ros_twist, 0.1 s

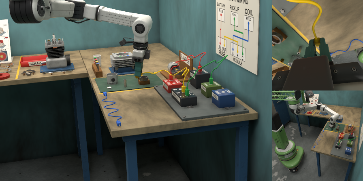R 806 119 107, -6 17 -98, -55 -83 -11, 14. Base. Camera 144 -1731 631, 31 90 -30, 94 -34 -5

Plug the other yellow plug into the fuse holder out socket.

twist: {linear: {x: 0.064, y: -0.052, z: 0.002}, angular: {x: -0.25, y: -0.64, z: 0.22}}
gripper: {position: 0.000}
cmd_vel: {linear: {x: 0.000, y: 0.000}, angular: {z: 0.00}}
